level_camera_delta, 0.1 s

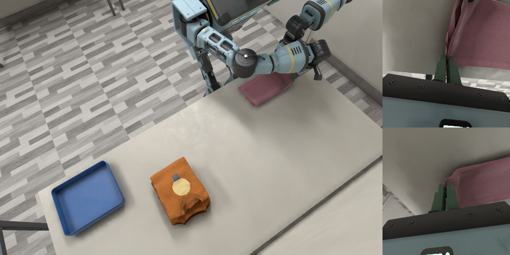R 461 941 713, -11 98 15, -85 -2 -53, 5. L 406 941 809, -8 99 -12, -84 -13 -52, 4. Base. Camera 999, -6 90 43, 100 7 0

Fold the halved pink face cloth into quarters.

R490483493501500498498 L490484494501500498496 B500500500
